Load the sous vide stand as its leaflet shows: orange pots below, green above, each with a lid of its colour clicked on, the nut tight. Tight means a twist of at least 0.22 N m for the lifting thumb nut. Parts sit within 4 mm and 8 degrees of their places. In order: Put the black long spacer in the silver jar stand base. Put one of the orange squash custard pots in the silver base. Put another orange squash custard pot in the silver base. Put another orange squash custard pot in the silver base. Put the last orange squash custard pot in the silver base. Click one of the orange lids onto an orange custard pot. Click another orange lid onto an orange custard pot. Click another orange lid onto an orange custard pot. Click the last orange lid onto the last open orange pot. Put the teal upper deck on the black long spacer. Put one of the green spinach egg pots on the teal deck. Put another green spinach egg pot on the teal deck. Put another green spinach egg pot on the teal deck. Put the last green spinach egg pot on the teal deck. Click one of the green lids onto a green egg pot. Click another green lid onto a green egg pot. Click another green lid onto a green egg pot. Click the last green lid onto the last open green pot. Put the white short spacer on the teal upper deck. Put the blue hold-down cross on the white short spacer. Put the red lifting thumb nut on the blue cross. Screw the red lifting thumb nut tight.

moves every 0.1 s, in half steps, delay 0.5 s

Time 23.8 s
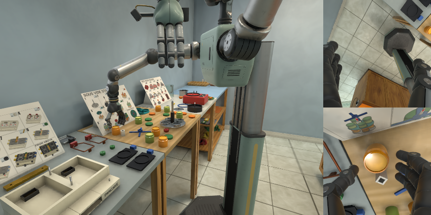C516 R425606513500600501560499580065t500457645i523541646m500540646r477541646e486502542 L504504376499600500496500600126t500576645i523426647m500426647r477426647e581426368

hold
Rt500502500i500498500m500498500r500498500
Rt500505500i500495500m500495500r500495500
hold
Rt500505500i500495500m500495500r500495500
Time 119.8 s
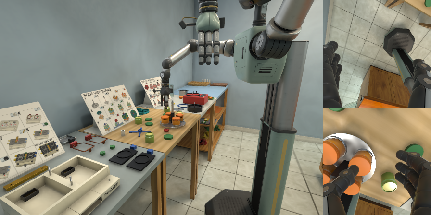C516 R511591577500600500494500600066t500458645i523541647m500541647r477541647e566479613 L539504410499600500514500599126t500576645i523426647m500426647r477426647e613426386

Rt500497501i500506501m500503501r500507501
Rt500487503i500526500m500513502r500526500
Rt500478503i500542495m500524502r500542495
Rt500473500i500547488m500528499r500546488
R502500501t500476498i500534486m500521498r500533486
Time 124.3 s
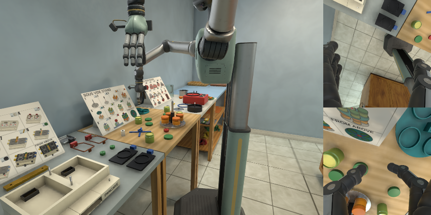C516 R457587595500600500511500599036t500472645i523603629m500526646r477603629e513478626 L479504415499600500514500599126t500576645i523426647m500426647r477426647e552426392

hold
R516502517500504500500
R527510536500508500500
R532518566500514500500
R529524589500522500500e542532541
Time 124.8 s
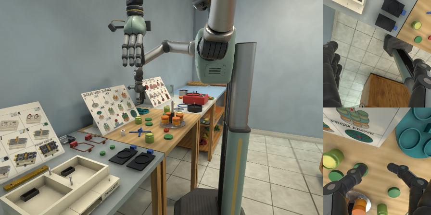C516 R456588595500600500511500599036t500472645i523603629m500526646r477603629e513478626 L478504415499600500514500599126t500576645i523426647m500426647r477426647e552426392

R506528602500526500500e531538532
R482532605500528500500e508530511
R461530595500526500500
R450528585500524500500
R453520561501520503500
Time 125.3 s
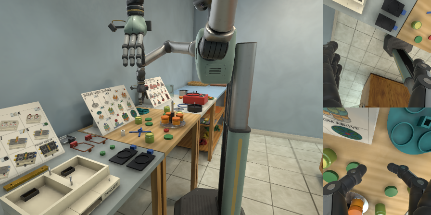C516 R460590603500600500517500599036t500472645i523603629m500526646r477603629e518480631 L478504415499600500514500599126t500576645i523426647m500426647r477426647e552426392

R467512539502514501500
R483502520
R497498505
R504498500501500503500
R503498499
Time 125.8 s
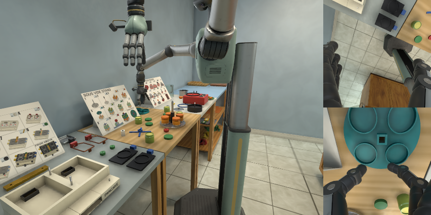C516 R453599631500600499542500591036t500472645i523603629m500526646r477603629e517490632 L478504415499600500514500599126t500576645i523426647m500426647r477426647e552426392

hold
hold
hold
hold
R503498499
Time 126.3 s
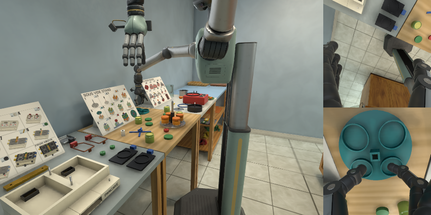C516 R450600635500600500546500589036t500472645i523603629m500526646r477603629e515491630 L478504415499600500514500599126t500576645i523426647m500426647r477426647e552426392

hold
hold
hold
R502516496
R500536496
R500548496
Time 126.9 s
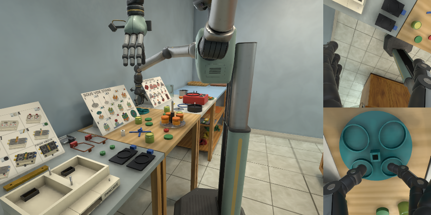C516 R449600635499600500546500589036t500472645i523603629m500526646r477603629e515491630 L478504415499600500514500599126t500576645i523426647m500426647r477426647e552426392

R501550498
R503540499
R503526499500500500500
R503510499
hold
hold
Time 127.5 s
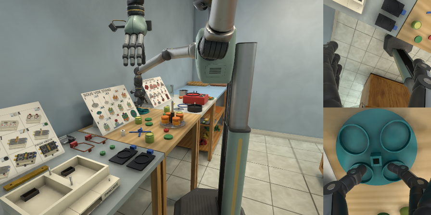C516 R449608634500600500546500589036t500472645i523603629m500526646r477603629e513497627 L478504415499600500514500599126t500576645i523426647m500426647r477426647e552426392

hold
hold
Rt500503500m500497500
Rt500505500m500495500
Rt500505500
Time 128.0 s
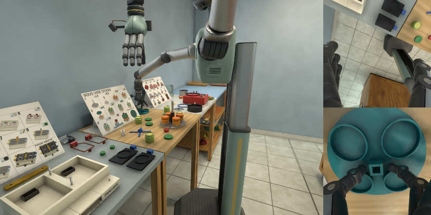C516 R449614634500600500546500589036t500472645i523603629m500526646r477603629e512500626 L478504415499600500514500599126t500576645i523426647m500426647r477426647e552426392

Rt500505500m500495500
Rt500505500m500495500
Rt500505500
Rt500505500m500495500
Rt500499500m500495500
Rt500504499i500499501m500494498r500499501
Rt500512495i500496503m500482492r500495505
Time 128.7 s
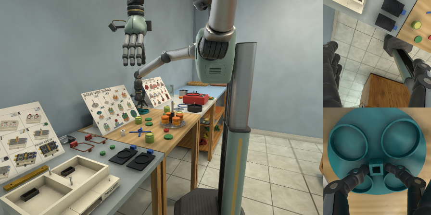C516 R449614634500600500546500589024t500478645i523603629m500520646r477603629e512500626 L478504415499600500514500599126t500576645i523426647m500426647r477426647e552426392

Rt500520491i500494505m500473486r500494505
Rt500522490i500494505m500471485r500494505
R503484499i500494505m500471485r500494505
R503460499t500521491i500494505r500494505
R520432497500498500500i500493505r500493505
R546410490500492500500i500493505r500494504
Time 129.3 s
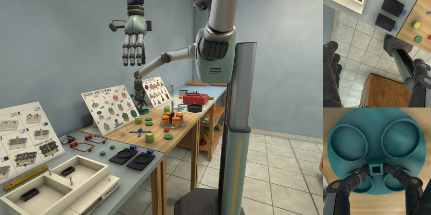C516 R449614634500600500546500589018t500481645i523599632m500516646r477600632e512500626 L478504415499600500514500599126t500576645i523426647m500426647r477426647e552426392

R567394487500488500500
R578394484500484500500i500496502r500496503
R573394472500482500500i500498501r500495503
R555394458501484498500
R532392442499484497500i500497502r500499500e524452506
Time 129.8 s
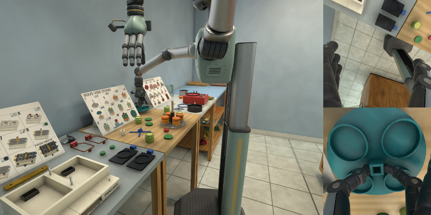C516 R452604633500600500545500589017t500481644i523591638m500516646r477591638e515494629 L478504415500600500514500599126t500576645i523426647m500426647r477426647e552426392

R507402429499484497500r500499500e494450486
R490418427499486497500r500498501
R485442441499490497500i500499500r500496502
R489464461e475474478
R497486485e485482486
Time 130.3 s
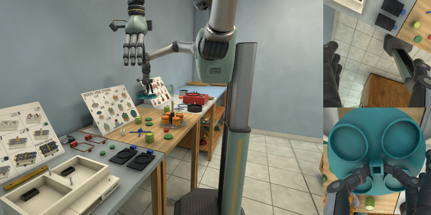C516 R469572624499600500530500595017t500481644i523586641m500516646r477584642e536476643 L479504415499600500514500599126t500576645i523426647m500426647r477426647e552426392

R501496498500500500500i500498501r500498501
Ri500496502r500498501
hold
B498503499
B493510495
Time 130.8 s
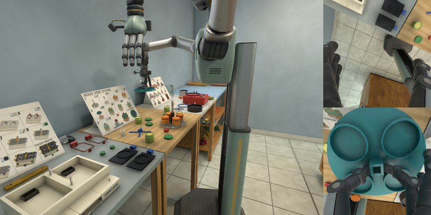C516 R466559611500600500523500597017t500481644i523583643m500516646r477581644e531467639 L478504415499600500514500599126t500576645i523426647m500426647r477426647e552426392

B486521489
R506492492 B479532483
B473542479
B469548476
B467550474
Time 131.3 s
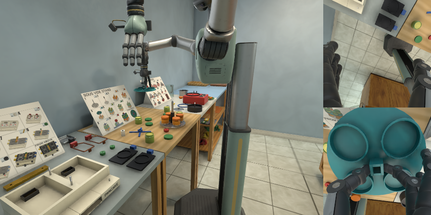C516 R467560611500600500523500597017t500481644i523580645m500516646r477580645e533467637 L478504415500600500514500599126t500576645i523426647m500426647r477426647e552426390

B467551473
B468550474
B471545477
B476537481
B482528485
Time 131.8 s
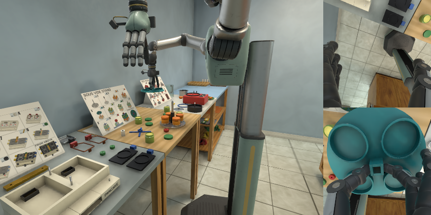C516 R487558594500600500531500595017t500481644i523580645m500516646r477580645e554467616 L483504397499600501522500597126t500576645i523426647m500426647r477426647e554427369

B488518490
hold
hold
hold
hold
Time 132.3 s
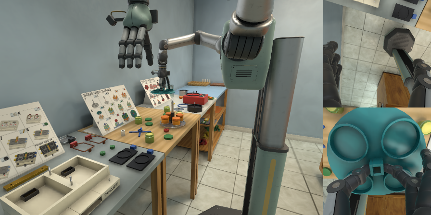C516 R505559577500600501539499592017t500481644i523580645m500516646r477580645e574467593 L485504381499600501530500595126t500576645i523426647m500426647r477426647e553426347

hold
hold
hold
hold
hold
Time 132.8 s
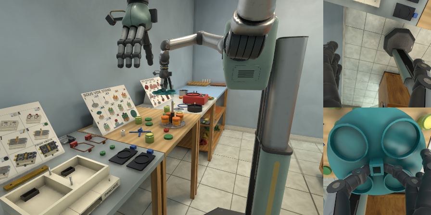C516 R506560578500600500539500592017t500481644i523580645m500516646r477580645e575467592 L484504383500600500531500595126t500576645i523426647m500426647r477426647e553426346

hold
R516500477
R533502447
R551504418
R560506400
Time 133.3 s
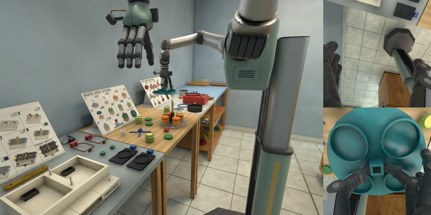C516 R506559576500600500539500592017t500481644i523580645m500516646r477580645e575467592 L485504381499600500531500595126t500576645i523426647m500426647r477426647e553426346

R554508411
R538506439
R519504467
R507500490
hold
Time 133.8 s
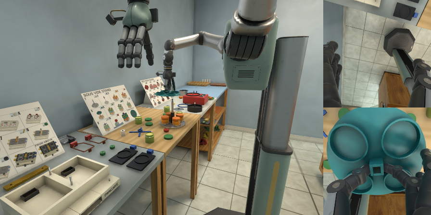C516 R516561561500600501539500592017t500482644i523580645m500516646r477580645e578468593 L485504381499600500531500595126t500576645i523426647m500426647r477426647e553426346

hold
hold
hold
R498512495501500503500e491498495
R497528492502500505500
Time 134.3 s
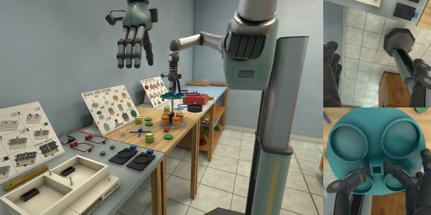C516 R521562552500600500539500592017t500482644i523580645m500516646r477580645e577469593 L484504381500600500531500595126t500576645i523426647m500426647r477426647e553426346

R499530493
R502524496
R503512499
hold
hold
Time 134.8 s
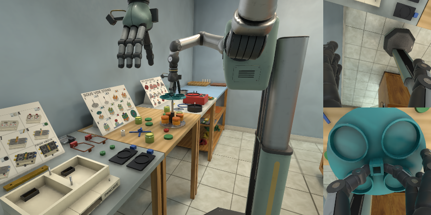C516 R520565551498600501539500592017t500482644i523580645m500516646r477580645e576469593 L485504381499600500531500595126t500576645i523426647m500426647r477426647e553426346

hold
hold
R502512501
R502530501
R500548500
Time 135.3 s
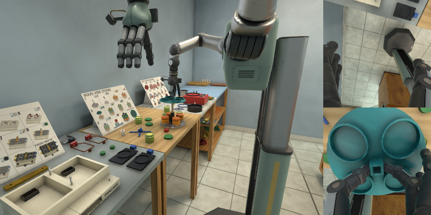C516 R520569551498600501539500592017t500482644i523580645m500516646r477580645e575471593 L485504381499600500531500595126t500576645i523426647m500426647r477426647e553426346

R500560500
R503566499
R502562501
R502550501
R502538501e487514495
R502518501
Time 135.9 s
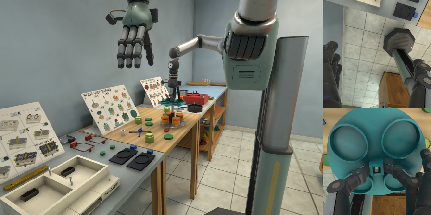C516 R520577551498600501539500592017t500482644i523580645m500516646r477580645e572476593 L485504381499600500531500595126t500576645i523426647m500426647r477426647e553426346

hold
hold
hold
R502502501t500515494i500499500m500477489r500499500
Rt500505498m500492497
